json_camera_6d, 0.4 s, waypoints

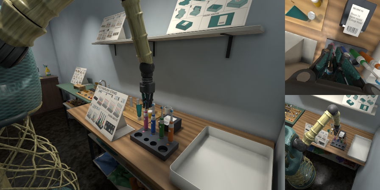R 31 61 833, 2 95 33, 71 21 -67, 11. Base. Camera 1335, -2 -95 -32
{"arm": {"position": [0.031, 0.061, 0.833], "rotation": [0.707, -0.246, 0.663, 0.707, 0.214, -0.674], "gripper": 0.011}, "base": [0.000, 0.000, 0.000]}

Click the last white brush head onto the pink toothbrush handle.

{"arm": {"position": [0.031, 0.057, 0.832], "rotation": [0.707, -0.249, 0.662, 0.707, 0.213, -0.675], "gripper": 0.000}, "base": [0.000, 0.000, 0.000]}
